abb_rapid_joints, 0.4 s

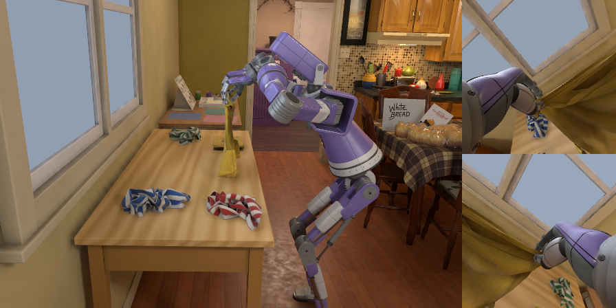R joints 132 49 -66 129 63 -97 70, 492 -129 1172, 32 0 -95, 95 4 32, 0, tips 17 44 122, 22 58 125, 4 55 124, -13 53 121. L joints 130 49 -63 129 62 -99 69, 491 131 1172, 32 0 -95, -95 3 -32, 0, tips 16 -42 123, 22 -58 126, 4 -57 125, -12 -52 122. Torso joints 390. Base. Camera 508 1755 1450, -2 -95 -30, -100 1 2
T_ROB_R: MoveAbsJ [131.9,49.3,-65.7,128.8,62.9,-97.1,69.7], vmax, fine, tool0;
T_ROB_R: g_MoveTo 0.0;
T_ROB_R: Set_thumb [16.7,44.3,121.7];
T_ROB_R: Set_index [21.6,57.9,124.9];
T_ROB_R: Set_middle [3.7,55.2,123.7];
T_ROB_R: Set_ring [-12.8,53.0,121.3];
T_ROB_L: MoveAbsJ [129.6,48.7,-62.9,128.9,62.0,-99.1,69.2], vmax, fine, tool0;
T_ROB_L: g_MoveTo 0.5;
T_ROB_L: Set_thumb [15.9,-41.7,122.9];
T_ROB_L: Set_index [22.1,-57.5,125.8];
T_ROB_L: Set_middle [3.7,-56.8,125.1];
T_ROB_L: Set_ring [-12.5,-51.6,121.8];
Set_torso [389.6];
Set_base [0.0,0.0,0.0];

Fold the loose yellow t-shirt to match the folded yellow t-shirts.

T_ROB_R: MoveAbsJ [125.7,48.4,-69.7,122.8,56.1,-90.1,66.8], vmax, fine, tool0;
T_ROB_R: Set_thumb [17.1,52.6,118.4];
T_ROB_R: Set_index [20.3,49.7,121.7];
T_ROB_R: Set_middle [3.8,54.2,123.2];
T_ROB_R: Set_ring [-12.8,52.9,121.3];
T_ROB_L: MoveAbsJ [123.8,48.1,-67.3,123.0,55.2,-92.0,66.1], vmax, fine, tool0;
T_ROB_L: g_MoveTo 0.0;
T_ROB_L: Set_thumb [16.7,-54.8,117.8];
T_ROB_L: Set_index [20.8,-46.4,121.7];
T_ROB_L: Set_middle [4.3,-52.5,123.1];
T_ROB_L: Set_ring [-12.5,-51.5,121.8];
Set_base [0.0,-0.1,0.0];
